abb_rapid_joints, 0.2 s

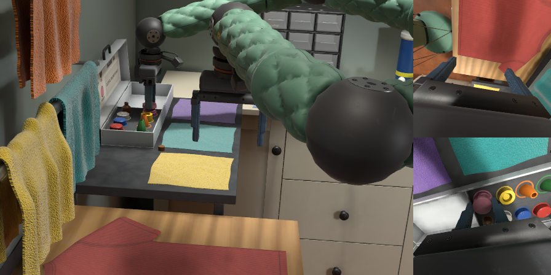R joints 98 54 -115 76 99 -73 20, 890 -526 74, 0 0 -100, 0 100 0, 41. L joints 99 50 -92 125 97 -90 -15, 620 160 252, 0 0 -100, 100 0 0, 110. Torso joints 680. Base. Camera 562 1331 708, 8 -93 -37, -99 -10 4
T_ROB_R: MoveAbsJ [97.7,53.6,-114.8,76.3,99.1,-72.7,20.5], vmax, fine, tool0;
T_ROB_R: g_MoveTo 40.6;
T_ROB_L: MoveAbsJ [99.2,50.1,-92.5,124.9,97.1,-90.2,-15.3], vmax, fine, tool0;
T_ROB_L: g_MoveTo 110.0;
Set_torso [679.8];
Set_base [0.0,0.0,0.0];

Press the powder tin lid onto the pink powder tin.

T_ROB_R: MoveAbsJ [97.7,53.5,-114.8,76.3,99.1,-72.7,20.6], vmax, fine, tool0;
T_ROB_R: g_MoveTo 32.1;
